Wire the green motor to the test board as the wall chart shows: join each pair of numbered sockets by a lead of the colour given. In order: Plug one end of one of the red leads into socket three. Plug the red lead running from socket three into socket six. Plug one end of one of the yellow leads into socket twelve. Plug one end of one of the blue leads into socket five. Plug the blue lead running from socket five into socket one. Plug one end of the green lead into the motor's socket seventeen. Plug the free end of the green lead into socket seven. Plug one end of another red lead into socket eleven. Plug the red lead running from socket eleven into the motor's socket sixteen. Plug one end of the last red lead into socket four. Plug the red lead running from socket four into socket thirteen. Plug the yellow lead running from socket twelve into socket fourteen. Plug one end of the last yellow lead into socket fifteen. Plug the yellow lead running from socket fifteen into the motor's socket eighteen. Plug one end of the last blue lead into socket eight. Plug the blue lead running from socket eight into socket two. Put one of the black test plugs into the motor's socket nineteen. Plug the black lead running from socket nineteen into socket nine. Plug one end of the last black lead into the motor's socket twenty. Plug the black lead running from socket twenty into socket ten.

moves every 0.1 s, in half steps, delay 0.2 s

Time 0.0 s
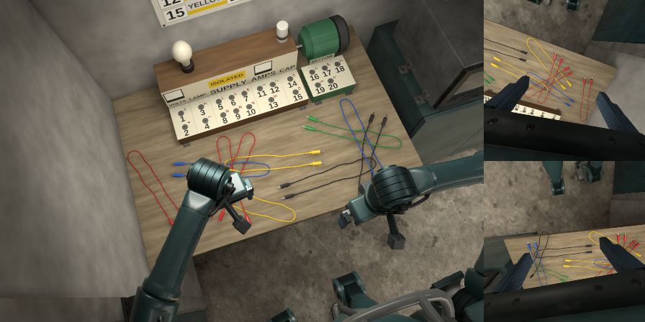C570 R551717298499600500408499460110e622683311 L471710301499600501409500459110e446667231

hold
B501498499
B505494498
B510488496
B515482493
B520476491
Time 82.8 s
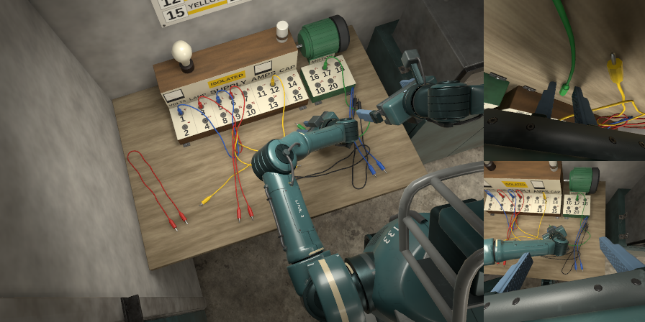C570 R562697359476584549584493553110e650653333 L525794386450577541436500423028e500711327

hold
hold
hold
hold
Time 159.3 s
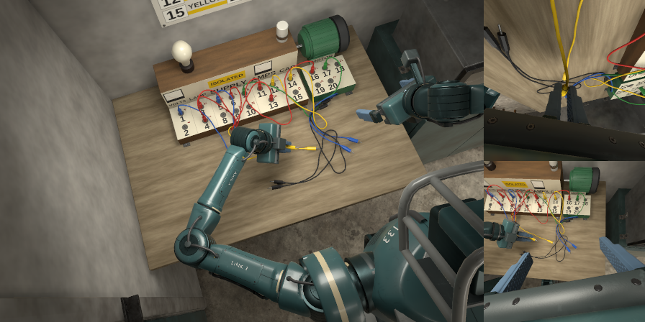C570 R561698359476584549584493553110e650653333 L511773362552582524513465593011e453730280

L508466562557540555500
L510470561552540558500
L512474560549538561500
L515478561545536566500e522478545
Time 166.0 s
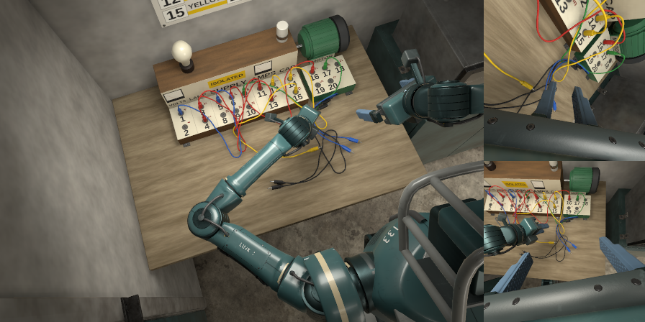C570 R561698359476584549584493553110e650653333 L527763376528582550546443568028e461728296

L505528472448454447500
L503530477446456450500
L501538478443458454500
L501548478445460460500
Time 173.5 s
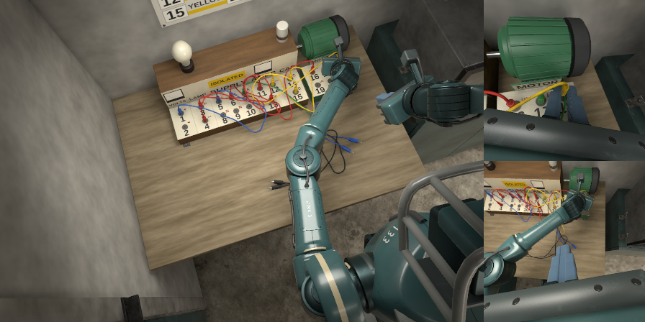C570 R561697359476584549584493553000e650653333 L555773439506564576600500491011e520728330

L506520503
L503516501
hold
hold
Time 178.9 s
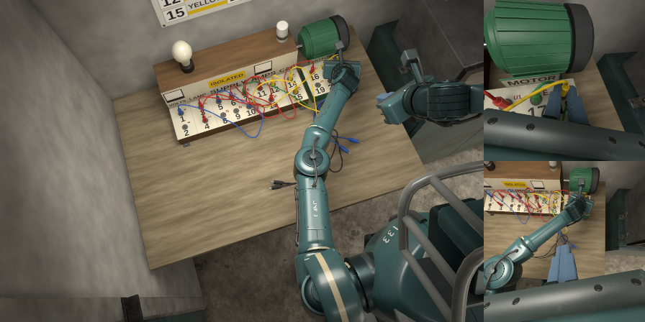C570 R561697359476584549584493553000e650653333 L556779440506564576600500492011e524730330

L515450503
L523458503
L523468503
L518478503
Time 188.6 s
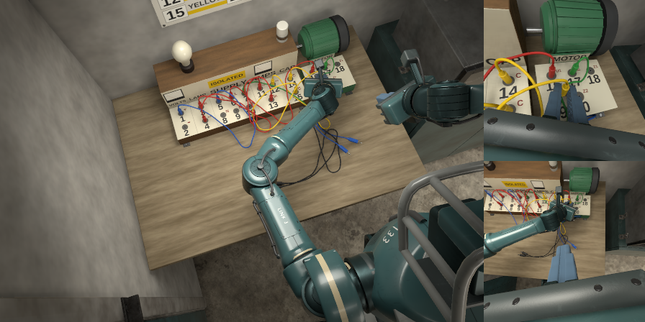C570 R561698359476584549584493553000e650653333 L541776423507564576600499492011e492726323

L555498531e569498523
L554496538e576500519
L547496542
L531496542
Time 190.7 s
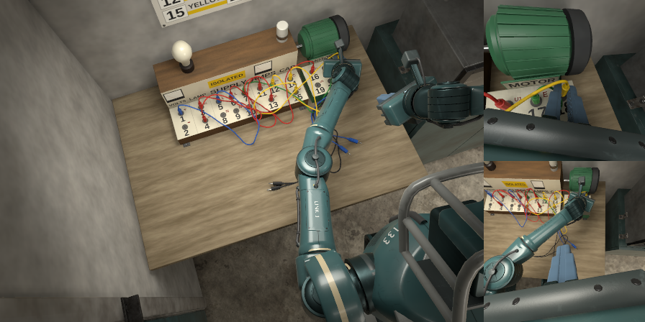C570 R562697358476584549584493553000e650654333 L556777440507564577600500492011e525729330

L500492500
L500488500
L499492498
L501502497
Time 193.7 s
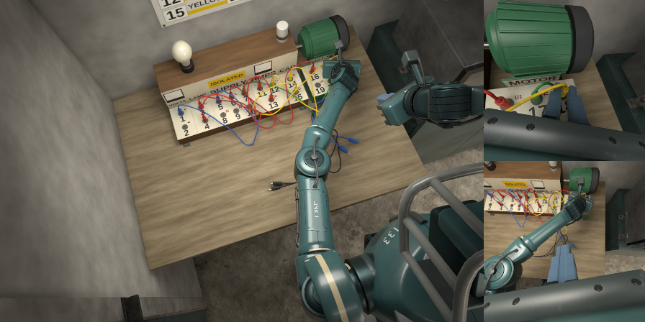C570 R562697358476584549584493553000e650654333 L556779440507565576600499492011e525730330

L494532497493498500500
L492528502482498501500
L494528501479498503500
L493526500489498502500
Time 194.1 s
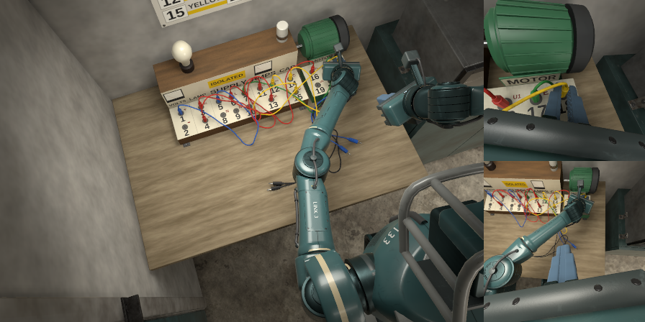C570 R561697358476584549584493553000e650654333 L556779440507563578600499492011e524730330

L494526497500498500500
L494512494504500500500
L497496495504502500500
L498492497503502501500
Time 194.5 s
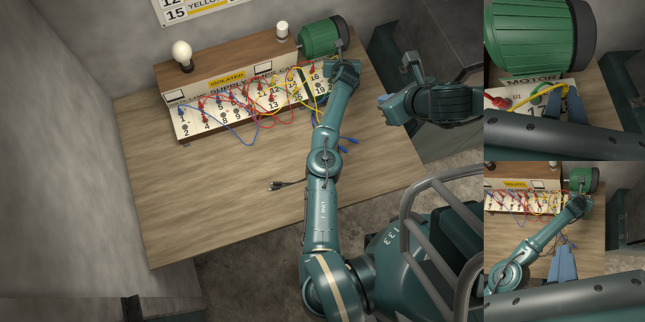C570 R562697358476584549584493553000e650654333 L556780440506567574600499493011e529730330

hold
hold
hold
hold
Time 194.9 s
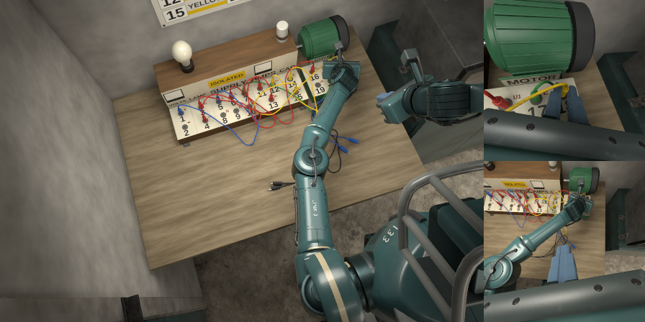C570 R562698359476584549584493553000e650654333 L556779440507564576600499492011e523730330

L497496499500500500510
L498498501500500500513
L500500500
hold
hold
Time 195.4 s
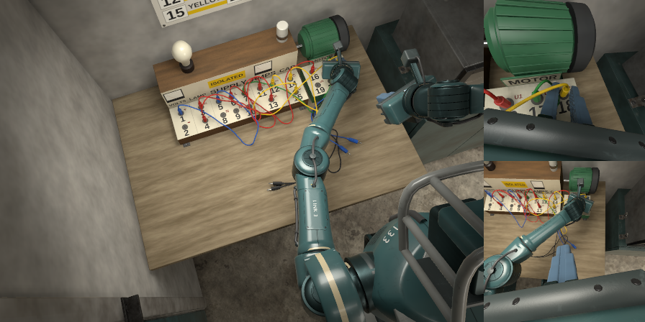C570 R561697359476584549584493553000e650654333 L555779440507564576600499492023e523730330

L499498498
L498490489
L497476474e443474501
L494452453497500499500e416454498
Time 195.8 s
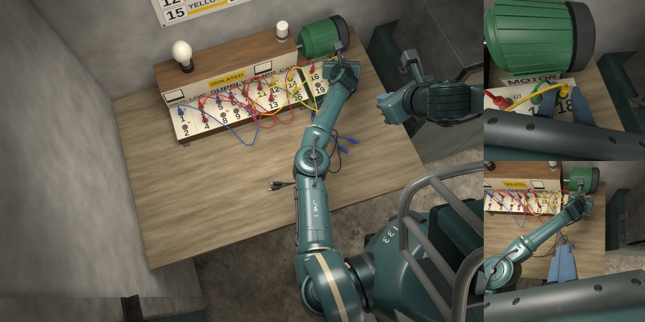C570 R561697359476584549584493553000e650654333 L556779440507564576600499492024e523730330

L492432435493500500504
L492414431489500502500
L494408439485500502500
L497426455487500501500
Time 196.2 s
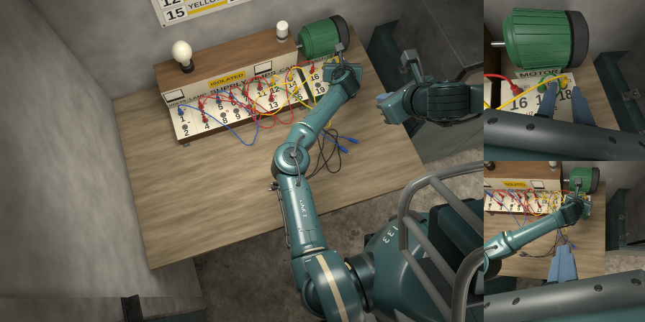C570 R561698359476584549584493553000e650654333 L554770431507566575600499492024e508721329

L498452473
L499478487
L500490496
hold
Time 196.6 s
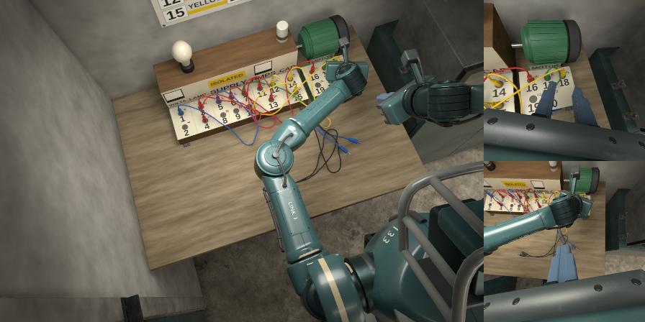C570 R562697359476584549584493553000e650654333 L554755421506571570600499492028e500711327

hold
hold
hold
L499506487497500499500
L498512469494498494500
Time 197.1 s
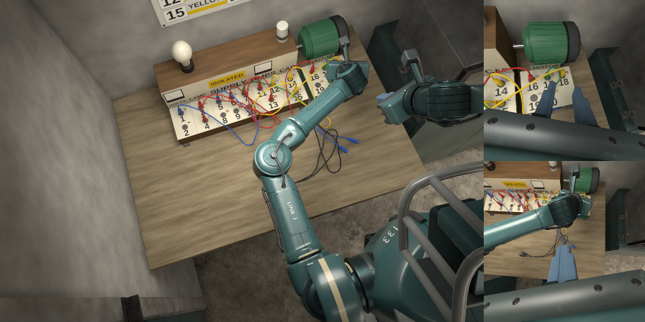C570 R561697359476584549584493553000e650654333 L554754420506571570600499492028e499711327

L498518445482492481500
L501522426466486464500
Re500498500 L501522418452478454500e459514482
L504522419441472451500
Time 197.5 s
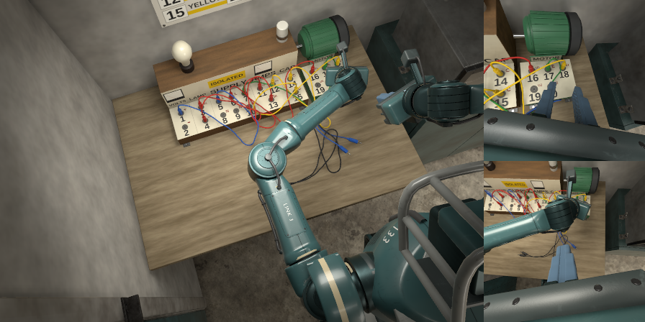C570 R562698359476584549584493553000e650654333 L553756414509575566600492495028e495711325

L503520422435468452500
L503522422430468455500
L502520423427466462500
L503520425425466470500
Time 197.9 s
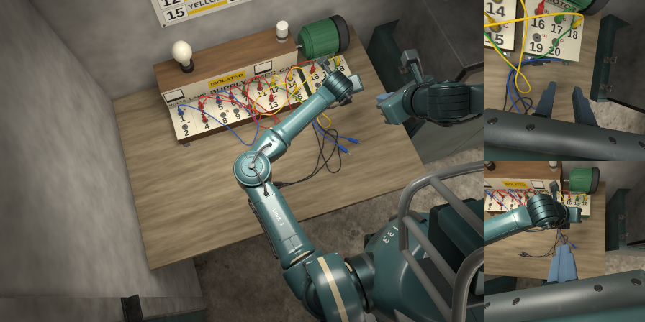C570 R561697359476584549584493553000e650653333 L554761397528588538590462523028e488715322

L502524427421466476500
L501532430420468482500
L501548435421470488500
L501562442430476494500
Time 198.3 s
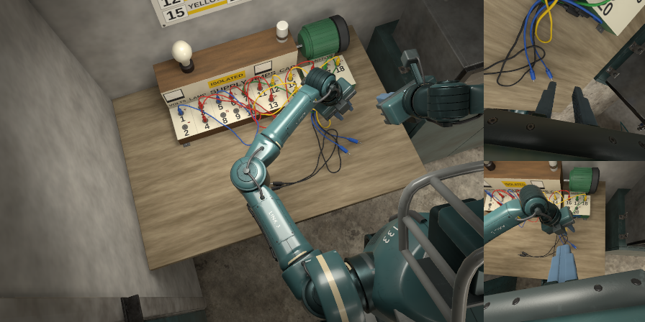C570 R561698359476584549584493553000e650653333 L554764383543590504572463559028e486722321

L500572456452486498500
L499574470478494499500
L500560484
L500538493
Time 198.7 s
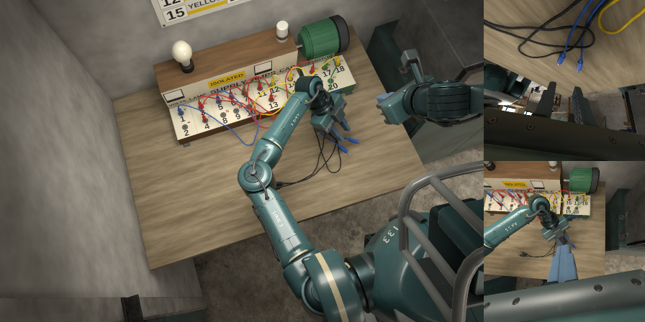C570 R562698359476584549584493553000e650653333 L555778370554577467554498584028e490731321

L500518500501500502500
L500506500
hold
L500500500500500500500
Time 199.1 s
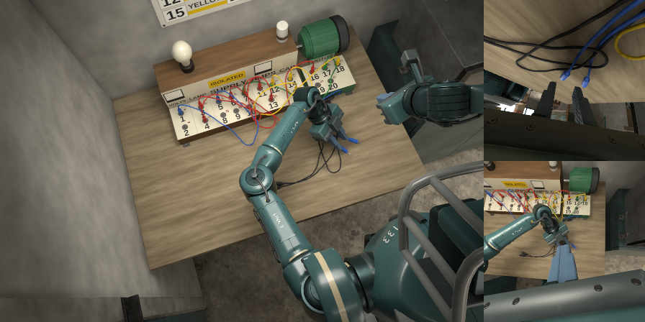C570 R561698359476584549584493553000e650653333 L555787367554577465554500584028e491736320

L500502500500502500500
L502514496503510505500
L505528493508520509500
L508534493508520509500
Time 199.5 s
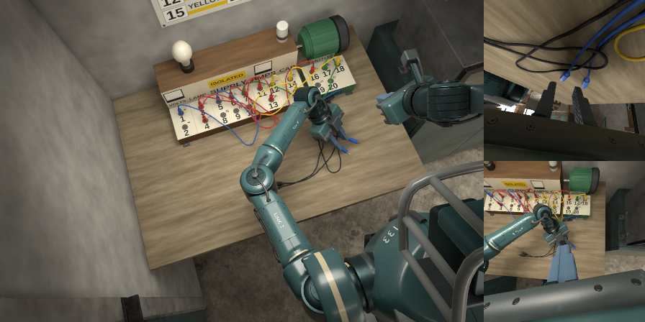C570 R561698359476584549584493553000e650653333 L555787367553577465555500584028e491736321

L506534494507516508500
L502526496505510504500
L502516499
L500508500501502502500
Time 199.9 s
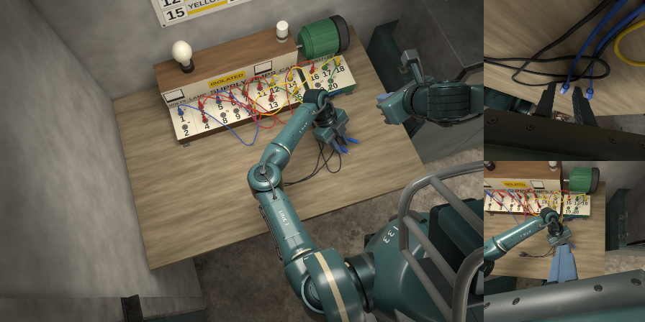C570 R562698359476584549584493553000e650653333 L556793366544581462564500576028e495736322

L500508500501500502500
L500508500501500502472
hold
hold
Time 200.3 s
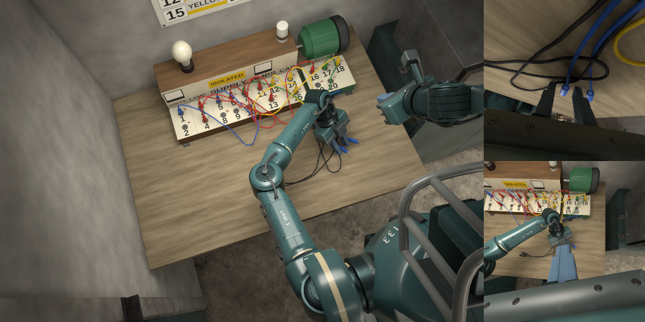C570 R561697359476584549584493553000e650653333 L556794366542582462566500575028e496736323

hold
hold
L504508502502498499500
hold
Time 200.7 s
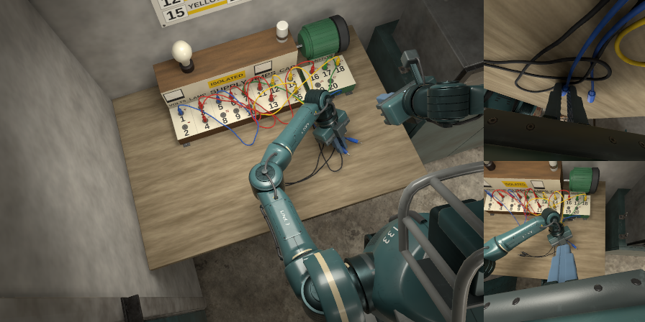C570 R561697358476584549584493553000e650653333 L556794365542582462567501574011e496736323

hold
L498490504
L492470507500500500500
L480438514501500502500
L466414517505500504500
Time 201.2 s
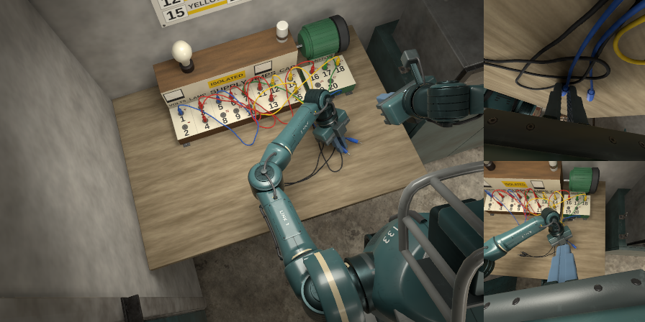C570 R562698359476584549584493553000e650653333 L555793366542582462566500575011e496736323

L445404520518502508500
L424410521530504515500
L404428518541508523500
L394450517548510527500
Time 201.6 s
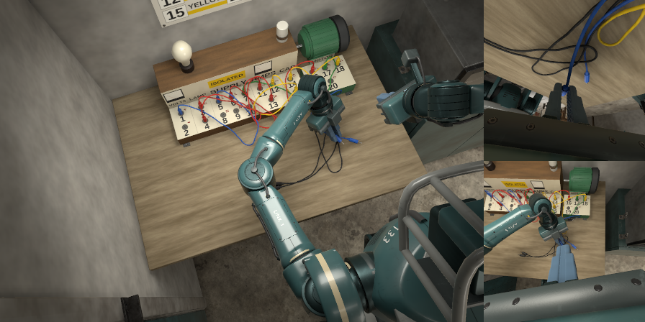C570 R562697359476584549584493553000e650653333 L547775370538587470567497574011e490727322

L386466515553510532500
L383474514552510534500
L381478514552510537500
L381480511550510538500
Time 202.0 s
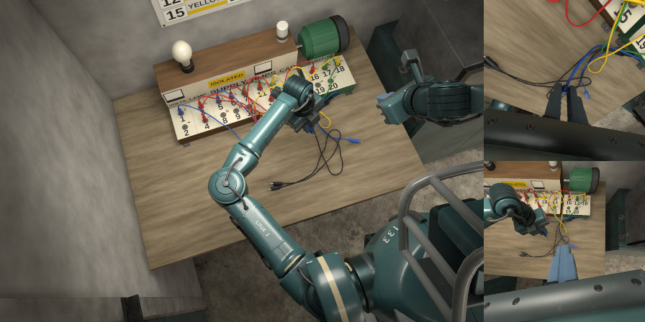C570 R561698359476584549584493553000e650653333 L524765373517599501574486566010e474715313

L381482511551510540500
L381484511550510543500
L380484516549508545500
L381486523548508546500e467506436
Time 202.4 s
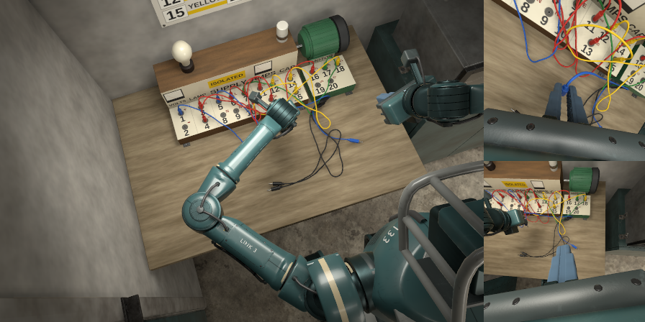C570 R561698359476584549584493553000e650653333 L499761375490592537582487555010e460711297

Re500496496 L385490541539506540500e478508455
L388496558530504531500e489512477
L399514573518500519500e501516506
L416542574508500509500e511524523
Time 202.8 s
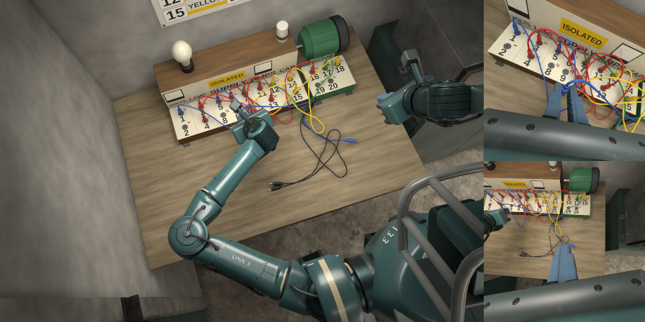C570 R561697359476584549584493553000e650654332 L474758382468571563588497548011e453712284

L444560555e513528527
L470570531e511530519
L488558511e508524514
L498538504e505516509
